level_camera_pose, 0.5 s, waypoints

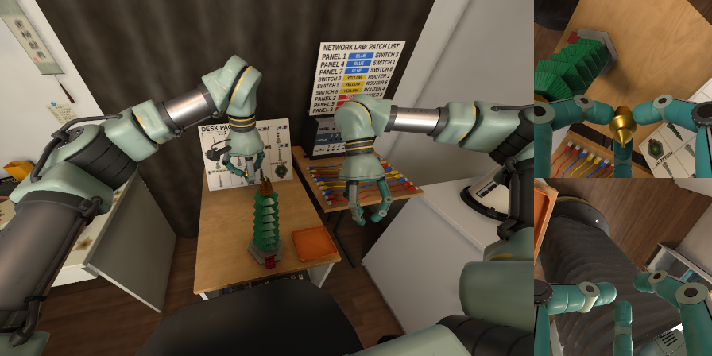R 235 352 263, 13 80 -58, 17 -60 -79, 22, tips 0 -16 133, 18 10 147, -18 11 146. L -55 328 382, 0 100 0, -98 0 21, 20, tips 0 18 132, 16 -9 132, -16 -9 132. Base. Camera 612, 0 66 75, 100 0 0
R559588316513580442517440421022t500500500i500500500m500500500 L486582346500600500402500521020t500500500i500500500m500500500 B500500500

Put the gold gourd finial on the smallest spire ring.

R559588316513580442517440422022i500500501m500499500 L496561335499600500410499457005t500496498i494503497m506504496 B501500500
